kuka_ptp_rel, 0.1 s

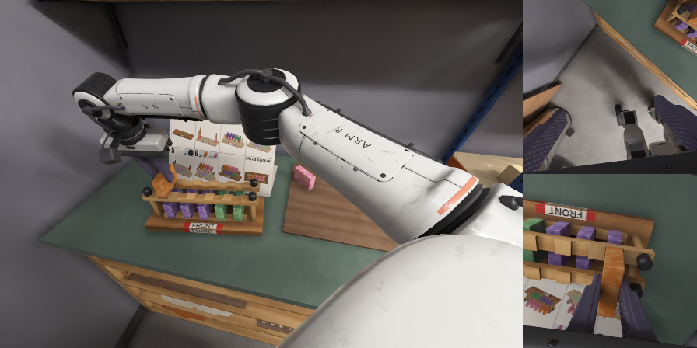R joints 99 0 -104 44 -89 85 -97, 646 -76 166, 22 -17 -96, 63 77 0, 24. L joints 143 27 -126 72 -45 100 -146, 480 216 404, 0 0 -100, 0 -100 0, 128. Torso joints 385. Base. Head -36 40. Camera 139 -50 533, 62 -45 -64, -59 -81 0

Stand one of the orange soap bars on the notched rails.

R: PTP_REL {A1 -0.25, A2 -0.06, A3 -0.08, A4 -0.12, A5 -0.10, A6 -0.21, A7 0.00}
R: GRIP(1.0)
